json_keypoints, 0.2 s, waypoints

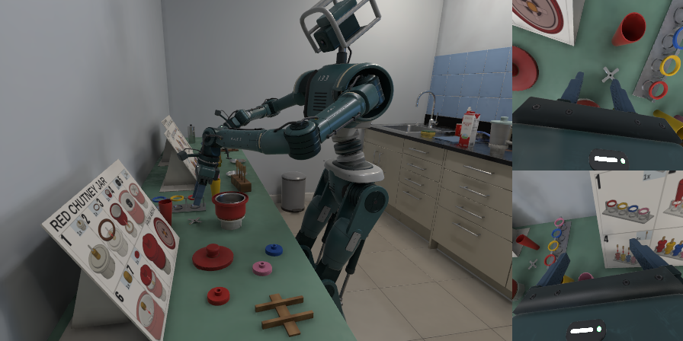R 535 -239 204, 81 12 -57, 14 -99 -1, 110. L 580 164 108, 31 -1 -95, 7 -100 3, 50. Base. Camera 557 1110 463, -18 -95 -27, -98 18 0
{"right": {"points": [437.2, -253.8, 272.3, 525.6, -174.6, 204.9, 544.1, -303.0, 203.3]}, "left": {"points": [542.4, 165.4, 222.3, 582.2, 129.2, 109.5, 577.7, 198.8, 107.1]}, "base": [0.0, 0.0, 0.000]}

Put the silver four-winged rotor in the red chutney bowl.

{"right": {"points": [437.3, -253.9, 272.3, 525.6, -174.7, 205.0, 544.2, -303.0, 203.3]}, "left": {"points": [565.1, 146.0, 208.6, 591.4, 111.2, 91.5, 583.5, 180.5, 89.9]}, "base": [0.0, 0.1, 0.000]}
